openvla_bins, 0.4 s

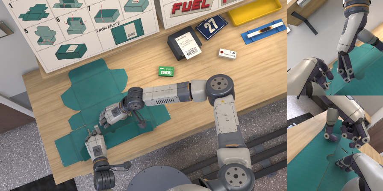R -122 112 1331, -2 23 97, -91 41 -12, 96, tips 15 -11 122, 21 106 124, 3 107 125, -13 107 122, -28 104 102. L -191 170 1288, -14 -29 94, 25 91 32, 17, tips 16 -27 106, 17 -75 108, 6 -44 74, -10 -40 66, -22 -39 60. Base. Camera 1332, -1 -24 -97

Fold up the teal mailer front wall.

128 128 128 128 128 128 255 128 128 128 128 128 128 129 126 128 128 128 128 128 128 128 127 128 127 128 127 128 115 126 133 126 128 128 128 128 128 128 128 128 128 128 128 128 128 128 128
